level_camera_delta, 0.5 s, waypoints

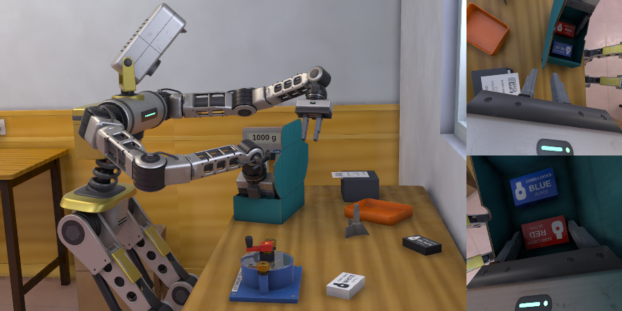R 73 515 1789, 19 88 44, 91 0 -41, 91. L 231 340 1969, -21 85 -47, -92 -1 40, 28. Base. Camera 543, -1 20 98, 100 4 0

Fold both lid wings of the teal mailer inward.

R487412493499500499460 L500500500
